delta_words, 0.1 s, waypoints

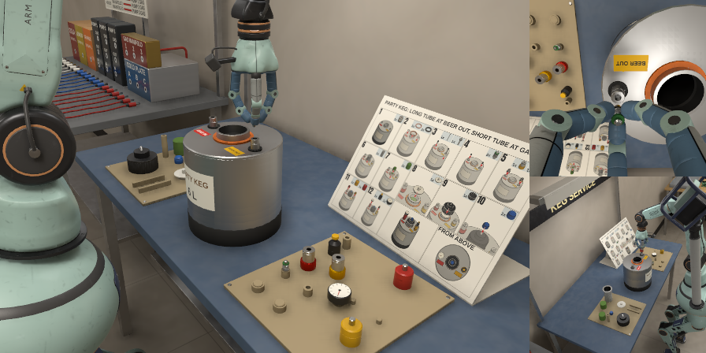R -19 283 862, 0 100 0, -11 0 99, 9, tips 0 -12 146, 11 6 147, -11 6 147. Base. Camera 556, 0 43 90, 100 -1 0

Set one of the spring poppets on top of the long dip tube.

R down 8 away 2 tipaway 0 close 9t500504498i493497497m507496497 B500500500
